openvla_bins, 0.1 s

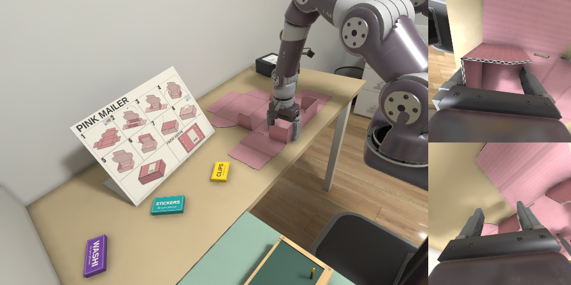R 325 -248 1081, 15 75 64, 27 59 -76, 72. L 259 -40 915, 16 76 62, -71 -35 61, 93. Base. Camera 605, -15 -76 -64

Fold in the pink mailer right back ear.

124 131 128 126 112 115 220 128 128 128 128 128 128 255 128 128 128
